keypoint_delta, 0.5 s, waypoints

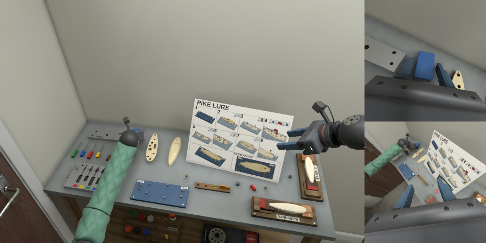R 306 635 598, -58 64 50, 66 0 75, 60. L -266 997 1001, -6 62 78, 100 0 8, 57. Base. Camera 1879, -2 68 74, 100 3 0

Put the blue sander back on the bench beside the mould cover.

R500500500 L503440463500499500500499500 B500500500
